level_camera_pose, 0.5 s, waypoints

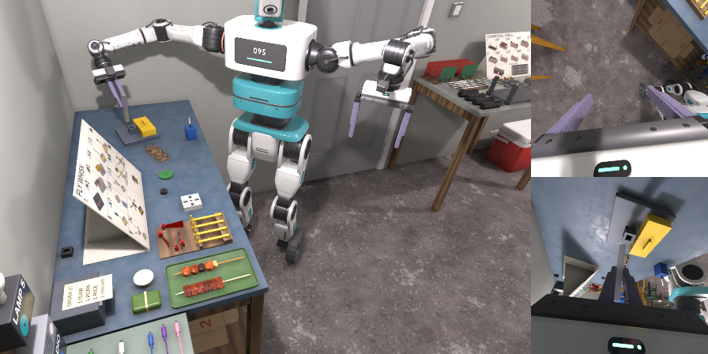R -584 708 1413, 46 75 -48, 73 0 68, 15. L 360 546 939, 0 100 0, -93 0 37, 128. Base. Camera 871, 3 60 80, 100 -5 0
R354677603546575452573500568015 L590637485500600500407500537128 B500500500

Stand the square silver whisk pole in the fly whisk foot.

R355682608544564437582500557000
